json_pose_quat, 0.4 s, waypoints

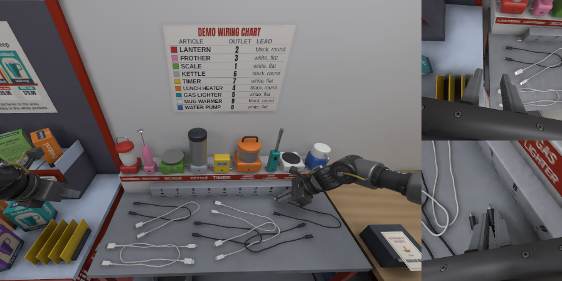R 587 -327 53, 20 53 -82, 93 -36 0, 10. L 505 406 246, 50 -13 -86, -25 -97 0, 30. Base. Head -3 36. Camera 139 -4 696, 81 -4 -59, -5 -100 0
{"right": {"position": [0.587, -0.327, 0.053], "rotation": [0.170, -0.787, -0.540, -0.246], "gripper": 0.010}, "left": {"position": [0.505, 0.406, 0.246], "rotation": [0.034, 0.956, -0.119, 0.265], "gripper": 0.030}, "base": [0.000, 0.000, 0.000], "head": [-0.052, 0.628]}

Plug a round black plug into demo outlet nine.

{"right": {"position": [0.574, -0.345, 0.078], "rotation": [0.107, -0.892, -0.338, -0.279], "gripper": 0.000}, "left": {"position": [0.504, 0.406, 0.247], "rotation": [0.034, 0.956, -0.119, 0.266]}, "base": [0.000, 0.000, 0.001]}
